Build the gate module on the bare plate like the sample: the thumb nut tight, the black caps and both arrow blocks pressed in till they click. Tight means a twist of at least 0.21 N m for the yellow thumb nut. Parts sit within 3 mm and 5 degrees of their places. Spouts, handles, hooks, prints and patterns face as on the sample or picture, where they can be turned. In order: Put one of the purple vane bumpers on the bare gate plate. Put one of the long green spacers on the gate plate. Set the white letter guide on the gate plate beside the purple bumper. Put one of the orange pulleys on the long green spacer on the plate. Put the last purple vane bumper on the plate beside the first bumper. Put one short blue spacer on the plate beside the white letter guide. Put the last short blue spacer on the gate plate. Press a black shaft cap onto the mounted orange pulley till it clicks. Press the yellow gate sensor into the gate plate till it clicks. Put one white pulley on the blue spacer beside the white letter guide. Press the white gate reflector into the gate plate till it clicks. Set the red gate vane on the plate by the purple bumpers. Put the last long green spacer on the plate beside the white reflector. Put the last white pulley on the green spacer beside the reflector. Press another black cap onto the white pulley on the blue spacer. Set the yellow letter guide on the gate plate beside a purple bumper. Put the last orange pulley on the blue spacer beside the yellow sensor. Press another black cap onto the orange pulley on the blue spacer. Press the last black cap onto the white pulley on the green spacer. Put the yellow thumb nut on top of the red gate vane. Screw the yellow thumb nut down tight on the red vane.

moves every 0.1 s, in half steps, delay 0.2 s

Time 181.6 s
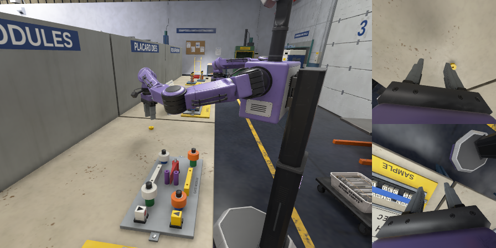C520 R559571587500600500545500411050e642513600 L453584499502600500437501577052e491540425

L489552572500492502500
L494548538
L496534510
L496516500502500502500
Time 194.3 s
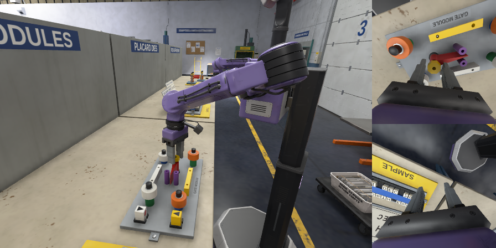C520 R559571587500600500545500411050e642513600 L492595406500600500446500416039e555506362

hold
hold
hold
hold
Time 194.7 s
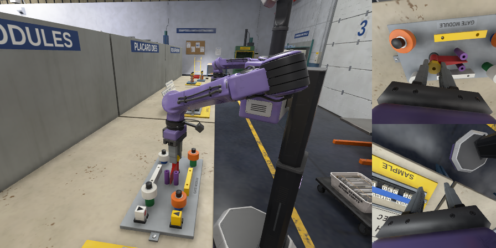C520 R559571587500600500545500411050e642513600 L492595406500600500458500409029e556510360

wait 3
L500498500500544500500
L500498500500588500500
L500498500500618500500e494482506
L500498500500620500500
L500496500500622500500
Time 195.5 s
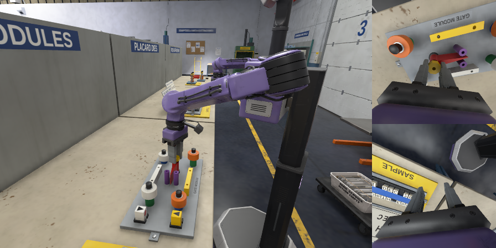C520 R559571587500600500545500411050e642513600 L492595406500600500437500422029e556509361

L500496500500622500500e496480506
L500496500500622500500
L500496500500622500500e494478508
L500496500500622502500
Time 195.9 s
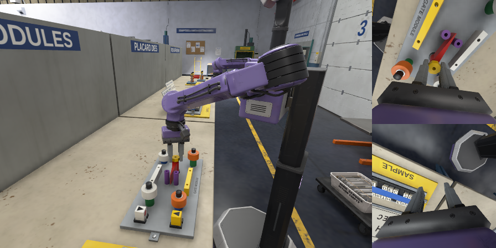C520 R559571587500600500545500411050e642513600 L492595406500600500401500489029e555506362

L500496500500622502500e496480508
L500496500500622502500
L500496500500622502500
L500496500500622502500e498484506
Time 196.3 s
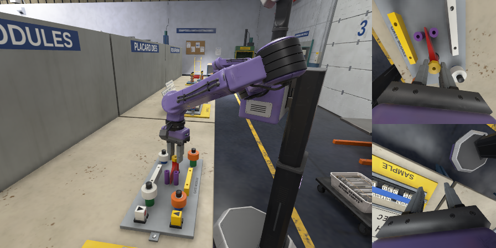C520 R559571587500600500545500411050e642513600 L492595406500600500416500554029e554502363

L500496500500622502500
L500496500500622502500e498480508
L500496500500622502500
L500496500500622502500
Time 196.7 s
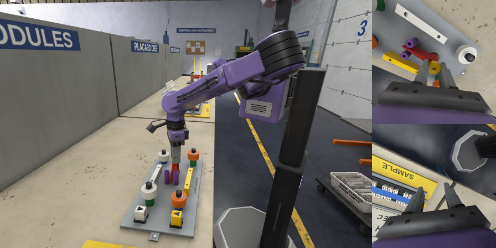C520 R559571587500600500545500411050e642513600 L492595406500600500489500599029e552499364

L500496500500622502500e500486506
L500496500500622500500
L500496500500622500500e496484508
L500496500500620502500
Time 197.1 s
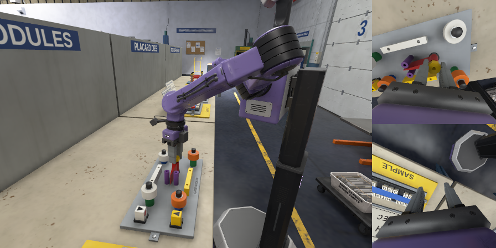C520 R559571587500600500545500411050e642513600 L492595406500600500562500578029e552497365

L500496500500622502500e500486506
L500496500500622500500
L500496500500622500500e498488506
L500496500502622500500
